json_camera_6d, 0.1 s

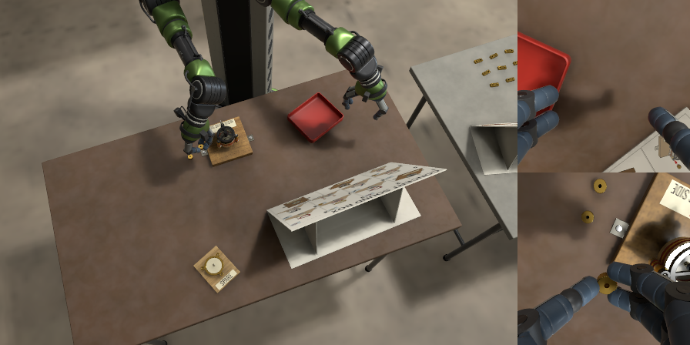R -179 -79 1368, 1 40 92, 66 -69 29, 6, tips 0 -12 145, 12 11 147, -12 10 146. L 323 -196 1394, 1 40 92, 87 46 -21, 75, tips 0 47 145, 12 -45 147, -12 -45 147. Base. Camera 1341, -1 -40 -92
{"right": {"position": [-0.179, -0.079, 1.368], "rotation": [-0.749, -0.605, 0.272, 0.663, -0.689, 0.293], "gripper": 0.006, "thumb": [0.000, -0.012, 0.145], "index": [0.012, 0.011, 0.147], "middle": [-0.012, 0.010, 0.146]}, "left": {"position": [0.323, -0.196, 1.394], "rotation": [0.501, -0.794, 0.343, 0.865, 0.457, -0.206], "gripper": 0.075, "thumb": [0.000, 0.047, 0.145], "index": [0.012, -0.045, 0.147], "middle": [-0.012, -0.045, 0.147]}, "base": [0.000, 0.000, 0.000]}

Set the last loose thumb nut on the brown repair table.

{"right": {"position": [-0.208, -0.059, 1.375], "rotation": [-0.713, -0.641, 0.285, 0.701, -0.657, 0.277], "gripper": 0.000, "thumb": [0.000, -0.008, 0.144], "index": [0.012, 0.006, 0.145], "middle": [-0.012, 0.006, 0.144]}, "left": {"position": [0.324, -0.196, 1.394], "rotation": [0.501, -0.795, 0.343, 0.865, 0.457, -0.206], "gripper": 0.075, "thumb": [0.000, 0.047, 0.145], "index": [0.012, -0.045, 0.147], "middle": [-0.012, -0.045, 0.147]}, "base": [0.000, 0.000, 0.000]}
